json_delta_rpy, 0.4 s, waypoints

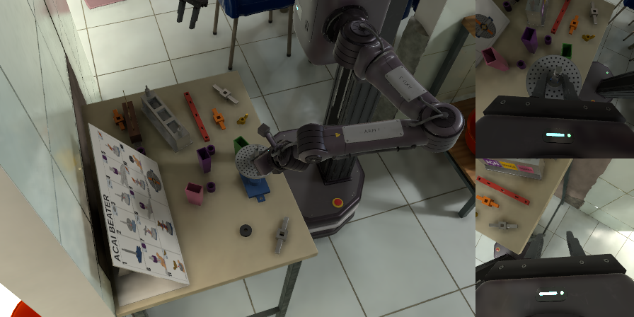R 460 -253 182, 32 27 -91, 64 -77 0, 46. L 349 327 142, 29 -57 -76, -89 -46 0, 29. Base. Camera 568 1048 1240, -12 -55 -83, -98 22 0

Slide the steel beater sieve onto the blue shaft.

{"right": {"position": {"x": -0.1, "y": -0.1, "z": -0.2}}, "left": {"position": {"x": -0.5, "y": 0.1, "z": -61.0}, "rotation": {"roll": 0.0, "pitch": -0.2, "yaw": 0.1}, "grip": 0.00}}
